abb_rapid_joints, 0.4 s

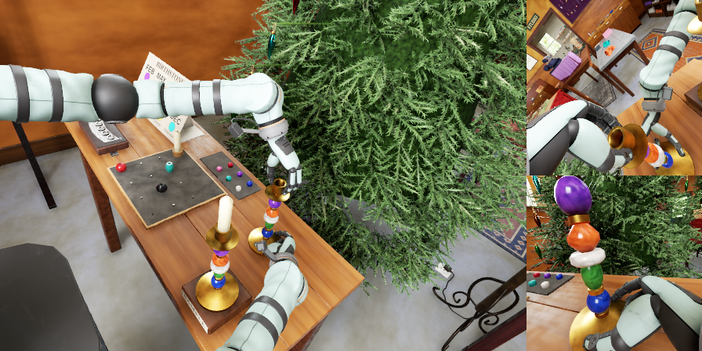R joints 37 8 -22 48 83 -32 11, 579 -11 16, 1 80 -60, 100 -1 2, 39, tips 19 3 104, 17 73 106, 5 37 61. L joints 71 18 -41 51 105 -85 -17, 579 1 212, -1 1 -100, -23 97 1, 25, tips 14 -21 104, 20 -59 105, 5 -57 105. Torso joints 360. Base. Camera 172 -323 662, 56 52 -64, 76 -63 15
T_ROB_R: MoveAbsJ [36.7,7.5,-22.4,47.8,82.9,-32.4,11.1], vmax, fine, tool0;
T_ROB_R: g_MoveTo 39.0;
T_ROB_R: Set_thumb [19.4,3.2,104.1];
T_ROB_R: Set_index [17.4,72.9,105.8];
T_ROB_R: Set_middle [5.3,36.8,61.0];
T_ROB_L: MoveAbsJ [71.3,18.3,-41.4,51.4,105.0,-85.5,-17.4], vmax, fine, tool0;
T_ROB_L: g_MoveTo 25.1;
T_ROB_L: Set_thumb [13.7,-20.7,104.1];
T_ROB_L: Set_index [20.1,-59.3,105.3];
T_ROB_L: Set_middle [5.0,-57.5,105.0];
Set_torso [360.1];
Set_base [0.0,0.0,0.0];

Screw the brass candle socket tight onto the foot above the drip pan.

T_ROB_R: MoveAbsJ [37.4,6.7,-22.3,45.1,83.6,-32.3,9.5], vmax, fine, tool0;
T_ROB_R: g_MoveTo 35.3;
T_ROB_R: Set_thumb [12.6,6.2,104.3];
T_ROB_R: Set_index [12.9,72.2,105.7];
T_ROB_R: Set_middle [5.3,36.9,61.1];
T_ROB_L: MoveAbsJ [68.8,22.5,-45.9,63.3,93.3,-77.4,5.3], vmax, fine, tool0;
T_ROB_L: g_MoveTo 31.0;
T_ROB_L: Set_thumb [12.9,-18.0,104.5];
T_ROB_L: Set_index [20.2,-62.8,105.4];
T_ROB_L: Set_middle [5.0,-61.0,105.2];
Set_base [0.1,0.0,0.0];
